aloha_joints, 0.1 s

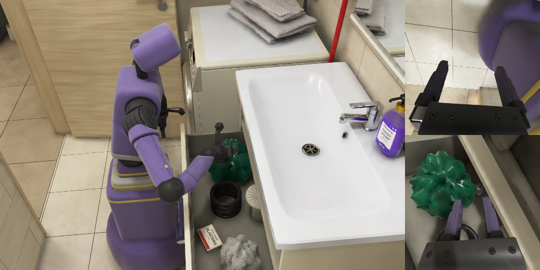R joints 48 60 -64 124 -140 29 -10, 393 -68 249, 53 64 -56, 85 -36 39, 29. L joints -11 83 -56 127 12 -45 77, 108 265 90, 0 0 -100, 0 -100 0, 68. Torso joints 139. Camera 261 -1129 1299, 2 74 -67, 100 -7 -5
[-0.195, 1.442, -0.976, 2.218, 0.216, -0.777, 1.343, 1.00, 0.831, 1.052, -1.116, 2.161, -2.446, 0.502, -0.175, 0.42, 0.139]

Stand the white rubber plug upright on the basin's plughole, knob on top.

[-0.195, 1.442, -0.977, 2.218, 0.215, -0.777, 1.344, 1.00, 0.966, 0.969, -1.165, 2.133, -2.492, 0.743, -0.216, 0.42, 0.138]
